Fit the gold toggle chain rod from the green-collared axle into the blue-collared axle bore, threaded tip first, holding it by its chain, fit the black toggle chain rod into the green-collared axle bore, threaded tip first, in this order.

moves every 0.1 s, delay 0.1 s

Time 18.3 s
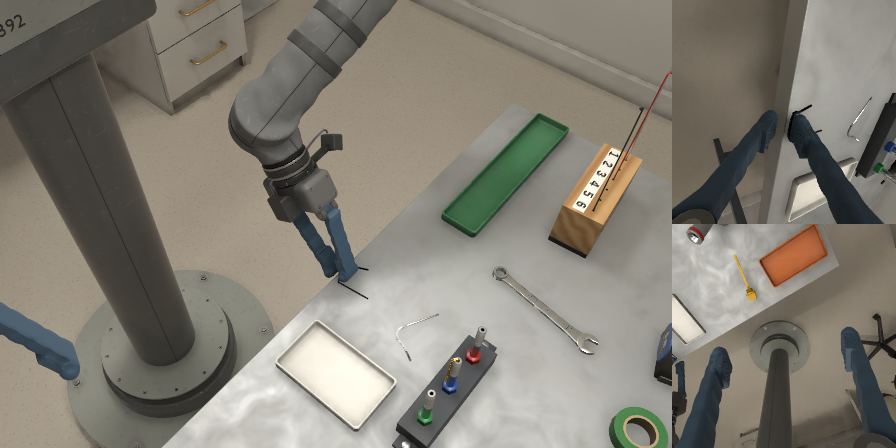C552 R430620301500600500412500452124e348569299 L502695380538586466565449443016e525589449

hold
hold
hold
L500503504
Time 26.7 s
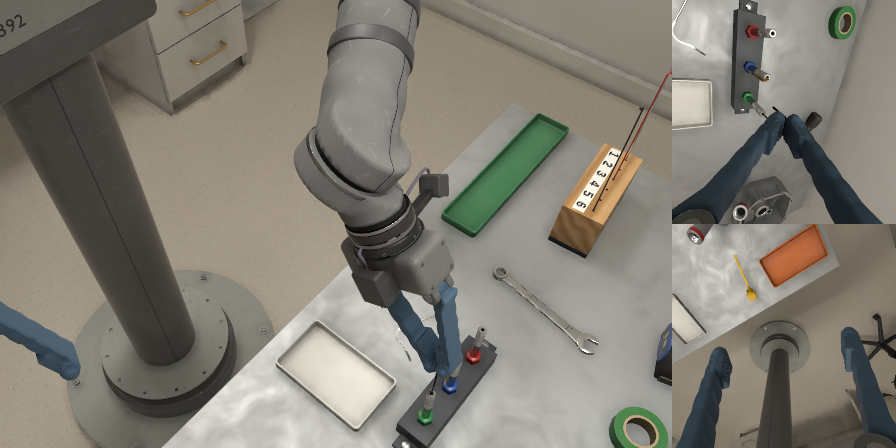C552 R430620301500600500412500452124e348569299 L528655325538587467565450443001e511574426

hold
hold
hold
L500505501
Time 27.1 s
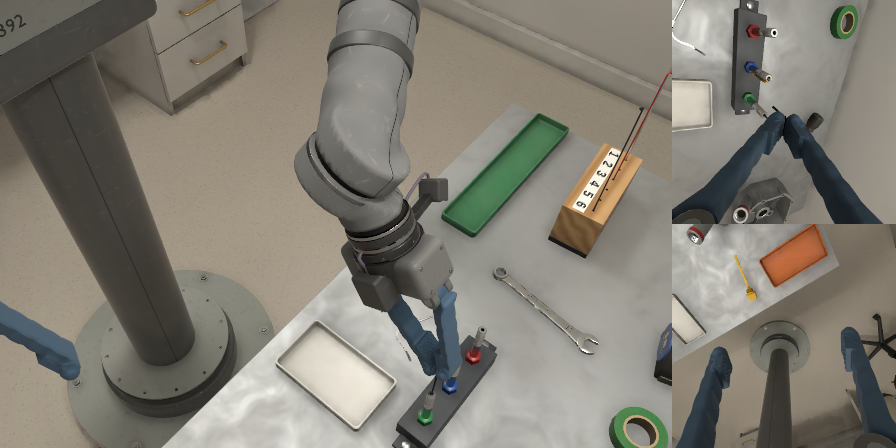C552 R430620301500600500412500452124e348569299 L528656325538587467565450443001e511574425

L500509501
L500515501
L501517501
L501519501
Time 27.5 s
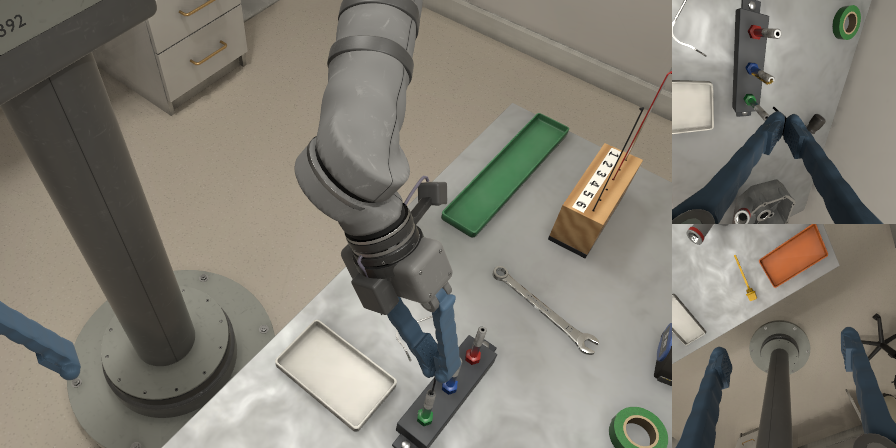C552 R430620301500600500412500452124e348569299 L528659325538587467565450443001e511576425

L502518501
L501517502
L501514502
L501509501
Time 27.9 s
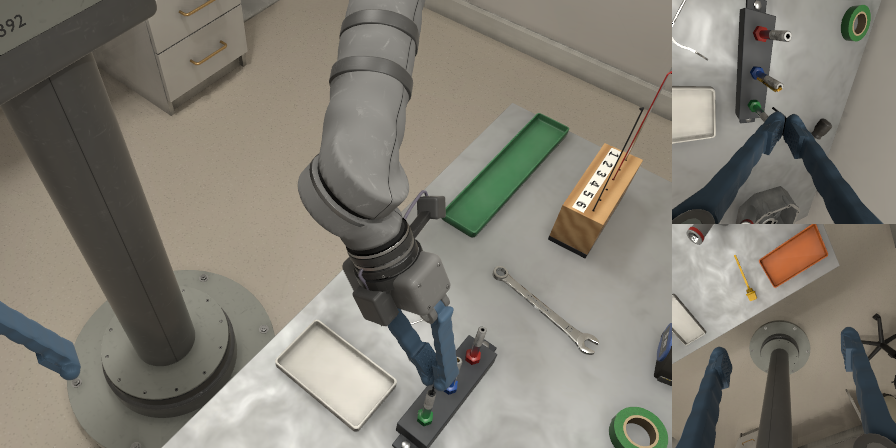C552 R430620301500600500412500452124e348569299 L528665326538587467565450443001e511579425

hold
hold
hold
hold
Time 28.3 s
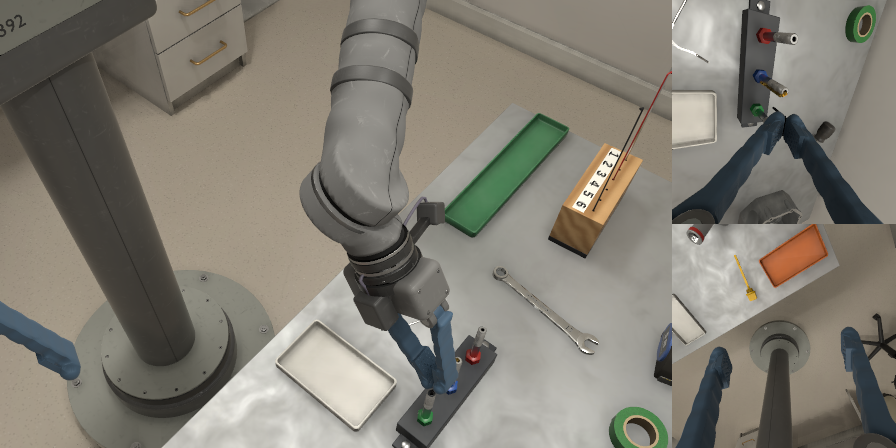C552 R430620301500600500412500452124e348569299 L529667326538587467565450443001e511581425

L500500500500500500515
hold
hold
hold
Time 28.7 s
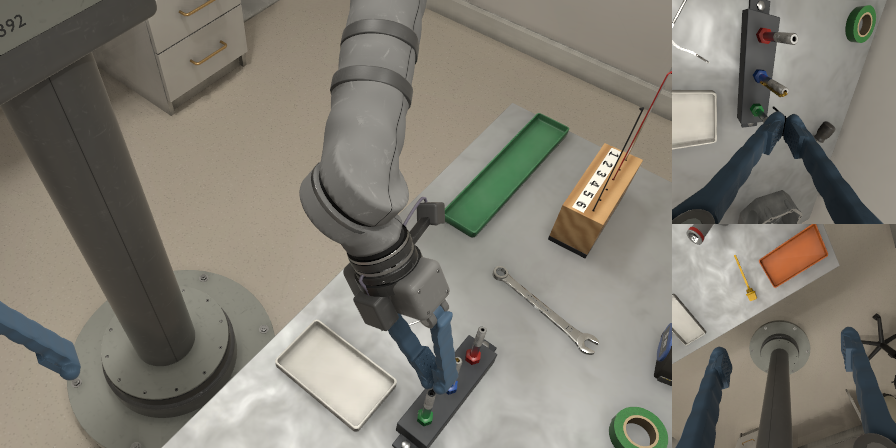C552 R430620301500600500412500452124e348569299 L529667326538587467565450443001e511581425

hold
hold
L498495502
L494487505
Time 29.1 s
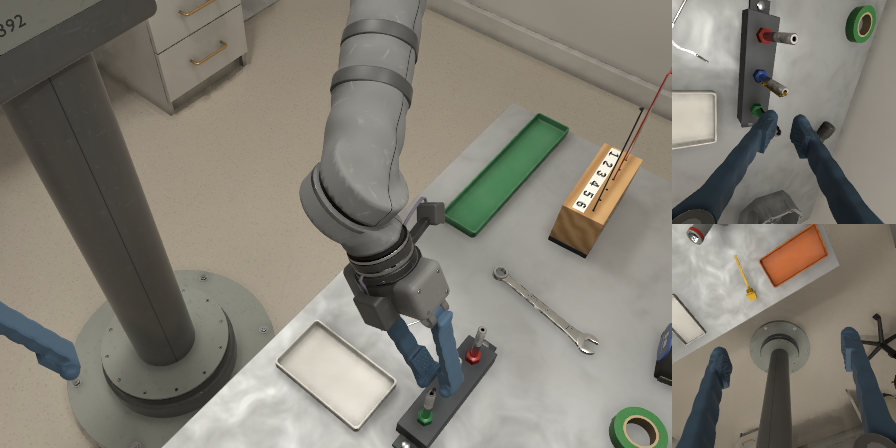C552 R430620301500600500412500452124e348569299 L529667326538587467565450443016e511581425

L490476509
L485466512
L485464514
L486468512
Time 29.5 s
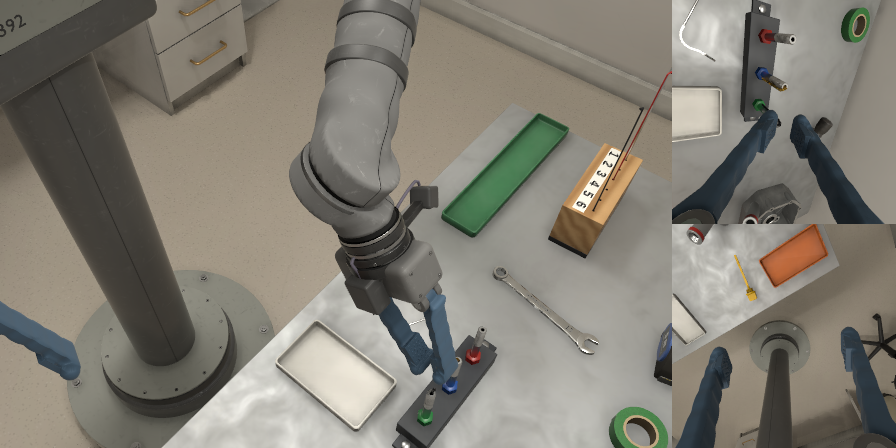C552 R430620301500600500412500452124e348569299 L526661328538586467565450443016e512575427

L490477509
hold
hold
hold
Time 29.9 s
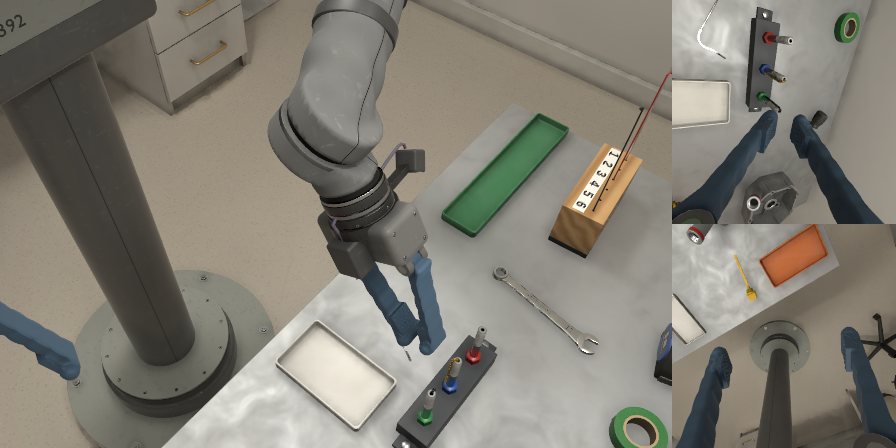C552 R430620301500600500412500452124e348569299 L522652331538586467565450443016e513569430

hold
hold
hold
hold
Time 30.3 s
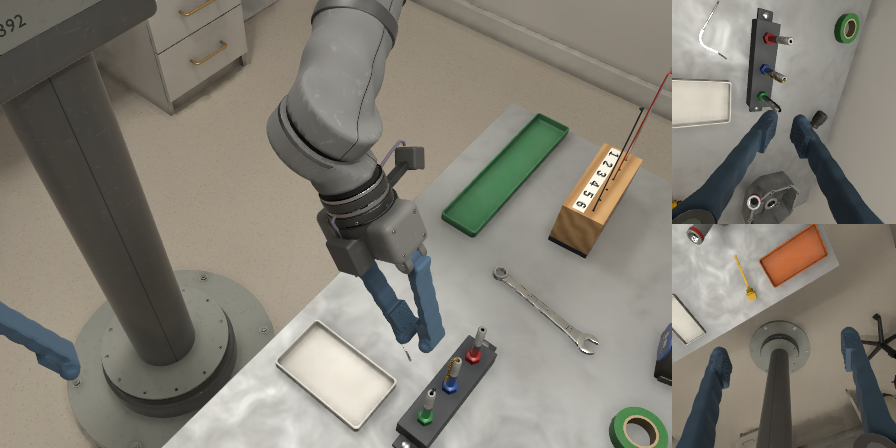C552 R430620301500600500412500452124e348569299 L522652331538587467565450443016e513568430

hold
hold
hold
hold
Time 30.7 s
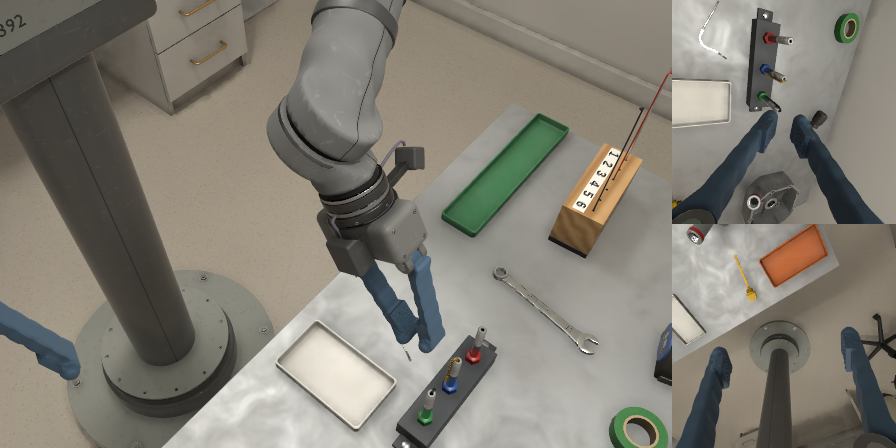C552 R430620301500600500412500452124e348569299 L522652331538587467565450443016e513568430

hold
hold
hold
hold
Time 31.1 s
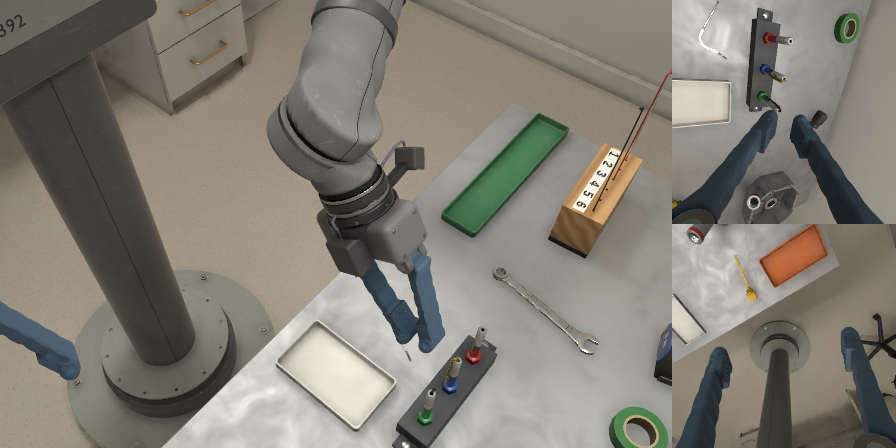C552 R430620301500600500412500452124e348569299 L522652331538587467565450443016e513568430

hold
hold
hold
hold
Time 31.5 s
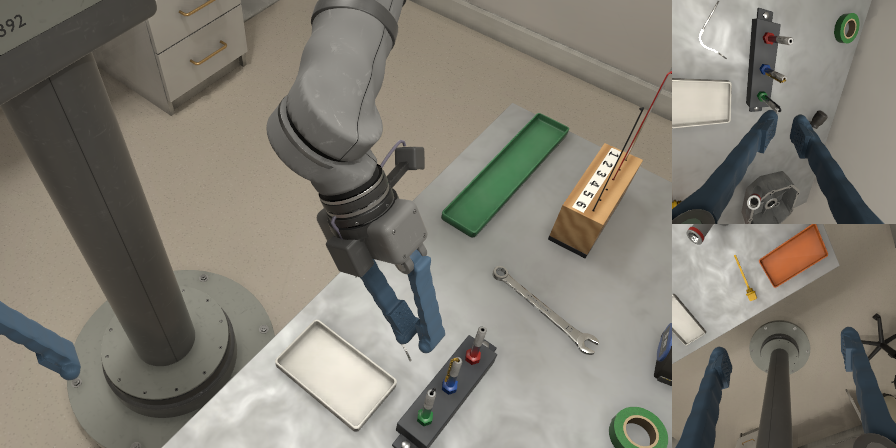C552 R430620301500600500412500452124e348569299 L522652331538587467565450443016e513568430

done
